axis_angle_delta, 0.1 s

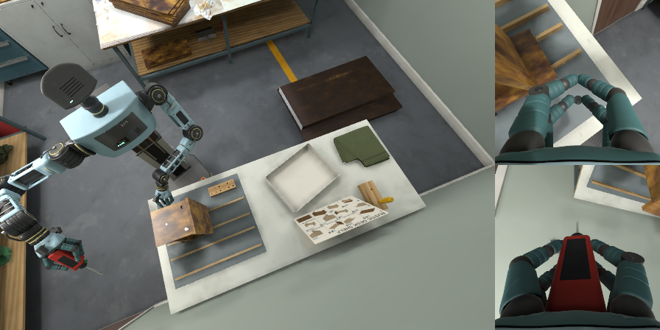R 462 -440 511, 74 -6 -67, 8 100 0, 35, tips 19 -27 129, 19 24 130, -19 25 130, -19 -24 130. L 375 -142 131, 35 -51 -79, -82 -57 0, 0, tips 19 7 130, 19 -6 130, -19 -12 132, -19 14 131. Base. Camera 876 147 1335, -27 20 -94, 67 74 -4

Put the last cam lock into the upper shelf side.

right position: 0.0 0.0 0.1; gripper: 2.0; thumb: 0.0 3.1 -1.4; index: -0.1 -4.5 -2.8; middle: -0.1 -4.4 -2.7; ring: 0.1 4.4 -2.8
left position: 0.6 1.5 6.4; rotation: 0.83 -0.17 0.54 1.0; thumb: 0.0 -0.2 -0.1; index: 0.0 0.4 -0.1; middle: 0.0 0.7 -0.3; ring: 0.0 -0.7 -0.3
